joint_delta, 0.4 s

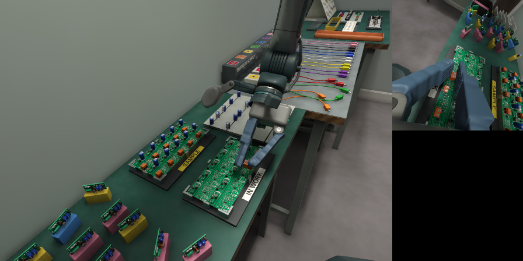R joints -1 63 111 78 53 -1, 465 199 64, -11 78 -62, 97 23 11, 9. Torso joints 316. Base. Camera 285 518 424, 57 -57 -59, -75 -65 -9

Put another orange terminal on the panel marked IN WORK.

R502545482543559539491 B500500500
